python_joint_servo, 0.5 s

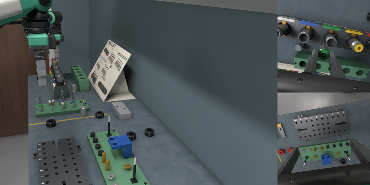R joints 127 77 -109 115 -76 102 -141, 461 -424 334, 0 0 -100, 0 100 0, 110. L joints 106 57 -109 103 -83 82 -137, 581 331 207, 0 -1 -100, 1 100 -1, 24. Torso joints 702. Base. Camera 436 -1146 568, 39 84 -38, 91 -40 6
right.servo_j([2.211, 1.340, -1.898, 2.013, -1.318, 1.773, -2.466])
right.gripper.move(0.110)
left.servo_j([1.848, 0.989, -1.899, 1.790, -1.441, 1.437, -2.389])
left.gripper.move(0.024)
torso.move(0.702)
base.move(0.000, 0.000, 0.000)

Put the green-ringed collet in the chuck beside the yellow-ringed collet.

right.servo_j([2.212, 1.340, -1.898, 2.014, -1.318, 1.774, -2.465])
left.servo_j([1.779, 1.027, -1.947, 1.789, -1.506, 1.350, -2.421])
left.gripper.move(0.001)
